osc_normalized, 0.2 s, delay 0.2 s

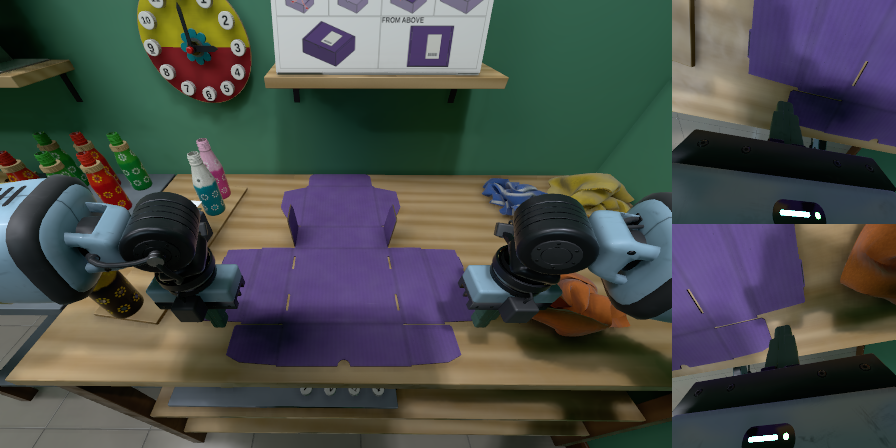R 428 -246 833, 1 0 -100, 0 -100 0, 0. L 428 198 833, 0 0 -100, 1 -100 0, 0. Base. Head 0 43. Camera 216 0 1251, 73 0 -68, 0 -100 0

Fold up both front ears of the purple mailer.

[-0.003, 0.000, -0.003, 0.000, 0.000, 0.000, 0.99, -0.006, 0.000, -0.005, 0.000, 0.000, 0.000, 0.99, 0.000, 0.000, 0.000, 0.000, 0.000]
